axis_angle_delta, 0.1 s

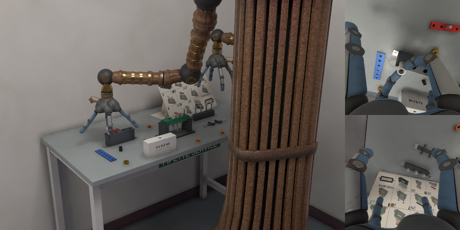R 665 -9 202, 0 0 -100, 0 100 0, 195, tips 0 -110 179, 109 0 179, 0 109 179, -109 0 179. L 373 664 84, 0 0 -100, 100 -1 0, 16, tips 0 17 161, 138 0 164, -1 -18 161, -141 0 162. Base. Camera -1631 800 909, 91 -21 -35, -23 -97 -1

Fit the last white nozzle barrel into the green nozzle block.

right position: 0.0 0.0 0.0; rotation: 0.67 -0.75 -0.02 0.1
left position: 0.0 0.0 0.0; gripper: 0.1; thumb: 0.0 -0.6 -0.4; index: -0.6 0.0 0.5; middle: 0.1 1.0 -0.6; ring: 0.8 0.0 0.6
base: 0.0 0.0 0.0
